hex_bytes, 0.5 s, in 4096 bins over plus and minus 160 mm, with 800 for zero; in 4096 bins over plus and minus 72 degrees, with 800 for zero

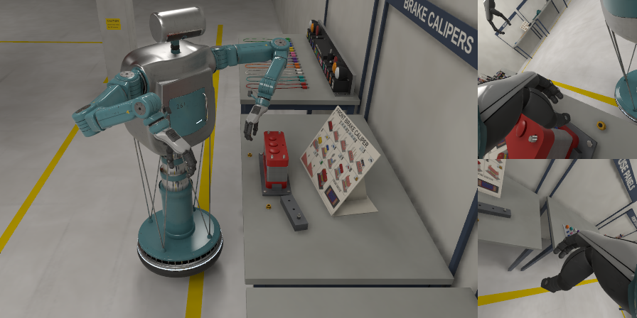R -173 756 1151, 0 100 0, 82 0 -57, 59, tips 15 10 125, 24 84 125, 6 84 125. L 69 938 1703, 0 100 0, 48 0 88, 33, tips 15 -22 124, 24 -71 125, 6 -71 125. Base. Camera 1074, 1 53 85, 100 -1 0

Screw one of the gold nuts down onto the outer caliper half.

8008008008008008006358008008008008008008008008009389A4A9D8027F9AC2A5F800800800800800800800800800800800800
